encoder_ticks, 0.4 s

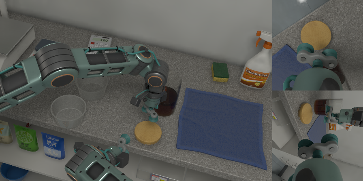R joints 125 13 63 129 47 50 67, 520 23 1115, 80 44 -41, 23 41 88, 40. L joints 122 -14 -14 58 -40 -60 40, 680 135 1068, 0 1 -100, -1 100 1, 40. Torso joints 711. Camera 181 -504 1981, 40 59 -71, 87 -49 8
3465,2193,2770,3514,2587,2614,2814,40,3440,1890,1888,2704,1592,1368,2507,40,711

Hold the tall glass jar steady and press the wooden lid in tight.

3436,2148,2750,3506,2625,2712,2900,40,3404,1880,1888,2684,1612,1386,2505,40,711
